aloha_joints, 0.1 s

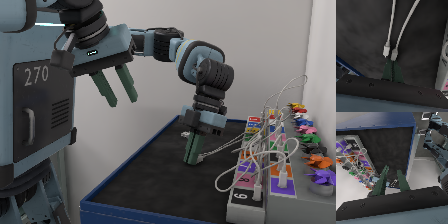R joints 110 68 -89 130 -77 67 -33, 363 -196 198, 22 45 -87, -96 -5 -27, 30. L joints 93 11 -100 72 -71 72 -73, 462 -15 16, -22 -26 -94, 78 -62 0, 4. Torso joints 518. Base. Camera 575 -730 310, -22 94 -24, 97 23 0
[1.629, 0.197, -1.747, 1.252, -1.233, 1.256, -1.268, 0.04, 1.928, 1.179, -1.558, 2.271, -1.351, 1.162, -0.581, 0.27, 0.518, 0.000, 0.000, 0.000]

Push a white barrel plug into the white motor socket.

[1.630, 0.189, -1.744, 1.236, -1.230, 1.262, -1.274, 0.00, 1.928, 1.178, -1.558, 2.270, -1.351, 1.163, -0.581, 0.27, 0.518, 0.000, 0.000, 0.000]
